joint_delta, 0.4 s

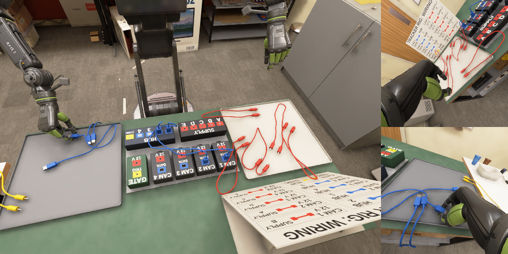R joints 53 75 -93 97 10 -17 105, 469 -381 19, 18 31 -93, 96 -26 10, 5, tips 17 33 124, 16 61 125, 7 45 63, -10 43 56, -22 42 51. L joints 28 97 -38 126 61 -49 32, 402 403 203, 3 18 -98, -99 17 0, 12, tips 15 -27 124, 15 -66 125, 6 -43 74, -10 -41 66, -21 -39 59. Torso joints 432. Base. Camera 914 -41 625, -54 16 -82, 22 98 5

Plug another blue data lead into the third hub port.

R497499501499497499502514t498490501i500509500m500499506r500498506l501497503 L500500500500500499500501t500500500i500500500m500500500r500500499l501501499 B500500500
